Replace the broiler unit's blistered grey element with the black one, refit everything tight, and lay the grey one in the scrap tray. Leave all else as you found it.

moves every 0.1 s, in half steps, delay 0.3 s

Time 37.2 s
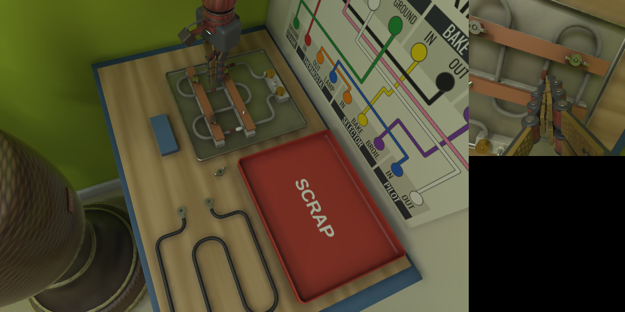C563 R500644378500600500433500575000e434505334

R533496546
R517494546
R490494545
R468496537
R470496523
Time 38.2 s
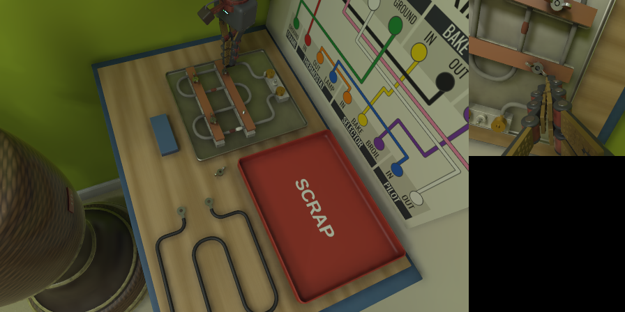C563 R508644395500600500433500575000e439513342

R446496491
R438494476
R450494461
R470496447
R490498439
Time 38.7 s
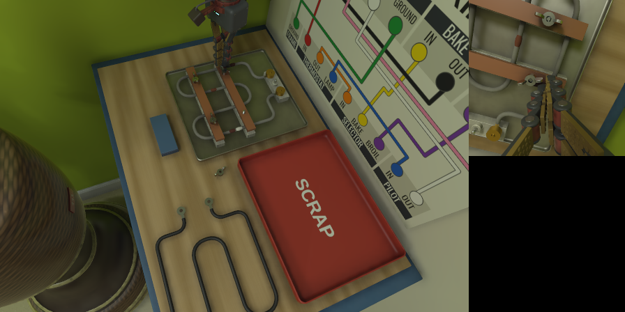C563 R501644393500600500433500575000e436510342

R514498441
R531496454
R545496480
R550496507
R551496529
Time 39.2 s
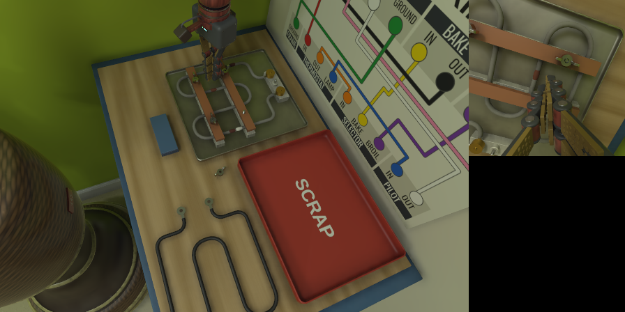C563 R498644380500600500433500575000e433504335

R547496540
R533496546
R517494548
R488494545
R462496535
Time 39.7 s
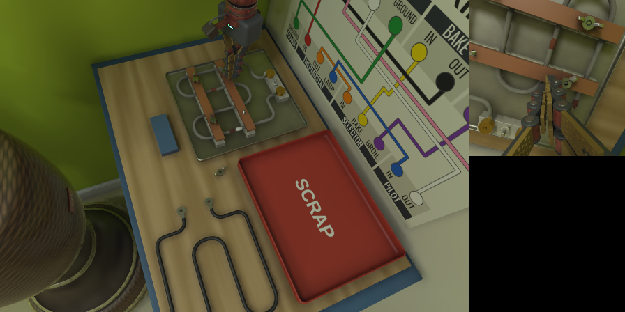C563 R511644385499600499433500575000e440511337

R445496519
R437496499
R441496475
R455494459
R471496445
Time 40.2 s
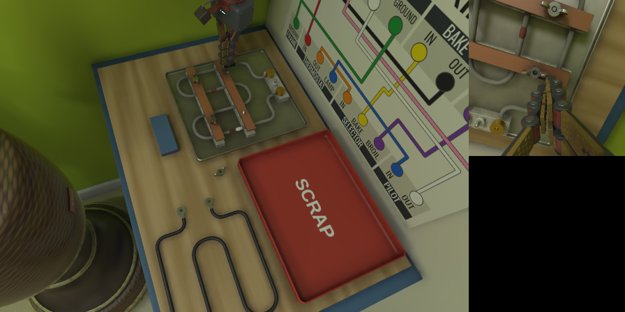C563 R504644394500600499433500575000e438512342

R490498439
R514498441
R533496454
R545498480
R550496509
